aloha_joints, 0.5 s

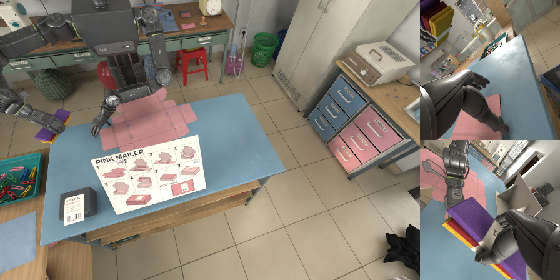R joints 73 74 -77 96 113 -62 -51, 492 -326 1011, 0 0 -100, 42 91 0, 51, tips 13 5 105, 17 68 105, 3 69 105, -10 68 102, -23 70 92. L joints 45 5 -83 89 25 -47 28, 412 -195 838, 8 -15 -98, -49 85 -17, 81, tips 13 10 103, 18 -89 104, 3 -89 105, -10 -90 102, -24 -88 86. Torso joints 768. Base. Camera 1207 122 1777, -49 22 -84, 32 94 6
[0.781, 0.082, -1.442, 1.548, 0.430, -0.829, 0.496, 1.00, 0.013, 0.010, 0.103, 0.018, -0.089, 0.104, 0.003, -0.089, 0.105, -0.010, -0.090, 0.102, -0.024, -0.088, 0.086, 1.281, 1.295, -1.339, 1.681, 1.973, -1.082, -0.895, 0.64, 0.013, 0.005, 0.105, 0.017, 0.068, 0.105, 0.003, 0.069, 0.105, -0.010, 0.068, 0.102, -0.023, 0.070, 0.092, 0.768, 0.000, 0.000, 0.000]

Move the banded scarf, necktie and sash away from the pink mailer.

[0.781, 0.158, -1.428, 1.596, 0.436, -0.820, 0.490, 1.00, 0.014, 0.009, 0.103, 0.018, -0.089, 0.104, 0.003, -0.089, 0.105, -0.011, -0.091, 0.102, -0.024, -0.088, 0.086, 1.282, 1.293, -1.338, 1.680, 1.972, -1.083, -0.894, 0.45, 0.014, 0.023, 0.103, 0.017, 0.058, 0.104, 0.003, 0.065, 0.105, -0.010, 0.065, 0.102, -0.023, 0.070, 0.092, 0.768, 0.000, 0.000, 0.000]
